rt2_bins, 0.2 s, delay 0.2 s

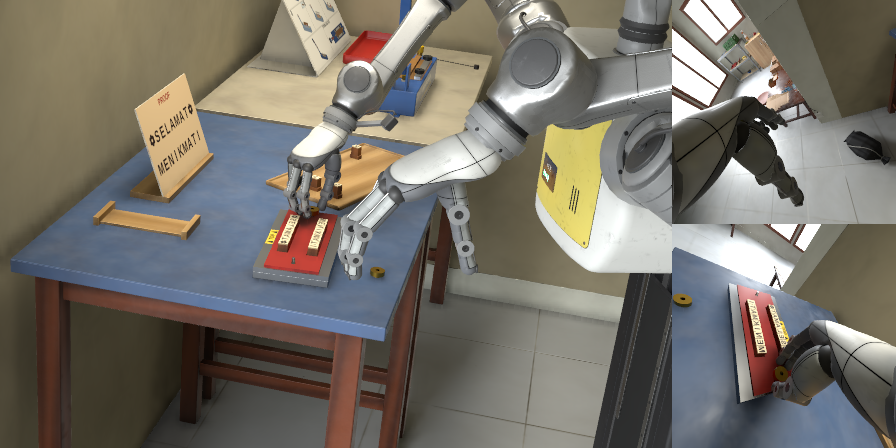R 410 -420 44, -1 1 -100, 82 57 0, 28, tips 15 29 134, 26 73 136, 7 73 135, -11 45 67. L 445 399 333, 0 0 -100, -100 0 0, 104, tips 9 10 133, 25 -112 135, 6 -113 135, -11 -113 131. Base. Camera 723 1407 815, -18 -90 -40, -98 15 9

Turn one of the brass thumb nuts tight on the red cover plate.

0 129 128 130 129 129 209 185 128 128 128 128 128 128 128 128 128 128 128 128 128 128 128 128 128 128 0 128 128 128 128 128 128 128 128 128 128 128 128 128 128 128
